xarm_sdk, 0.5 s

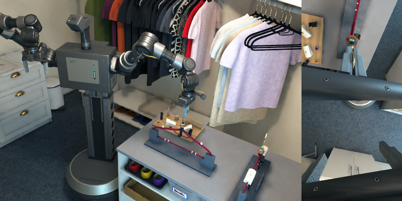R 336 -191 461, 0 0 -100, 0 100 0, 110. L 349 684 310, 0 0 -100, 90 -43 0, 2. Base. Camera 1605 664 1111, -85 -12 -51, -17 98 4
right.set_servo_cartesian([336.3, -191.1, 461.1, 179.9, 0.1, 180.0])
right.set_gripper_position(850)
left.set_servo_cartesian([348.9, 683.8, 309.8, -180.0, 0.2, 64.4])
left.set_gripper_position(18)
base.move(0.0, 0.0, 0.0)

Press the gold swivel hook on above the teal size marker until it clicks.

right.set_servo_cartesian([336.3, -191.0, 461.2, 179.9, 0.1, 180.0])
left.set_servo_cartesian([348.6, 683.6, 296.1, -180.0, 0.2, 64.4])
left.set_gripper_position(2)
base.move(-0.2, 0.0, 0.0)
